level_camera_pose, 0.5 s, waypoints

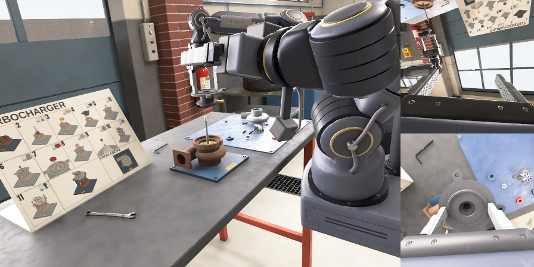R 5 167 993, 0 100 0, 87 0 49, 79. L 28 43 471, -53 7 85, -83 -27 -49, 110. Base. Camera 394, -3 32 95, 100 10 0
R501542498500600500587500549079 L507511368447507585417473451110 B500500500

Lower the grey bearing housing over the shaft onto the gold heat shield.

R499528472500600500596500527060
